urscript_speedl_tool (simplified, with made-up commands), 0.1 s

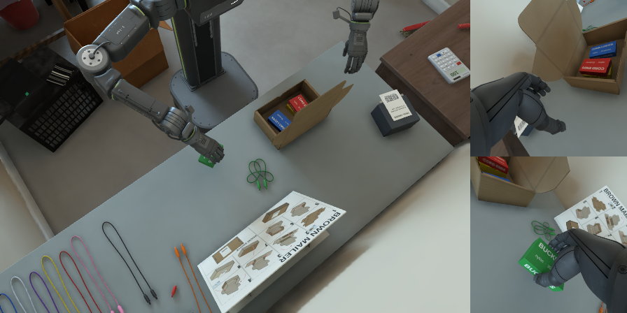R -70 1070 398, 4 100 -3, 92 -5 -39, 50, tips 13 9 104, 17 72 105, 3 72 105, -10 72 102, -23 69 92. L 406 987 707, 0 100 -6, 0 6 100, 62, tips 13 -2 104, 18 -76 105, 3 -77 105, -11 -77 102, -22 -75 92. Base. Camera 1939, 1 94 33, 100 -1 0

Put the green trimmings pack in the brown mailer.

right: speedl(in_tool([0.119, 0.127, -0.049, -0.01, 0.07, -0.74]), a=5)
right: rq_move(144)
right: set_thumb([0.000, 0.000, 0.000])
right: set_index([0.000, 0.000, 0.000])
right: set_middle([0.000, 0.000, 0.000])
right: set_ring([0.007, -0.009, 0.001])
right: set_little([0.000, 0.000, 0.000])
left: speedl(in_tool([0.000, 0.000, 0.000, 0.00, 0.00, 0.00]), a=5)
left: rq_move(59)
left: set_thumb([0.000, 0.000, 0.000])
left: set_index([0.000, 0.000, 0.000])
left: set_middle([0.000, 0.000, 0.000])
left: set_ring([0.000, 0.000, 0.000])
left: set_little([0.000, 0.000, 0.000])
set_base([0.000, 0.000, 0.00])
